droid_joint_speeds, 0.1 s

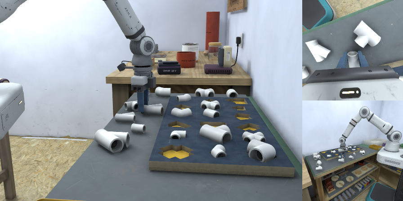R joints -28 50 96 0 34 -122, 561 270 38, 0 0 -100, 50 87 0, 33. Torso joints 550. Base. Camera 404 -880 349, 16 96 -24, 99 -16 -1

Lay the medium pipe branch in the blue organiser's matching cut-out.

[0.00, -0.03, 0.01, 0.00, 0.02, 0.00, 1.00, 0.000, 0.000, 0.000, 0.00]
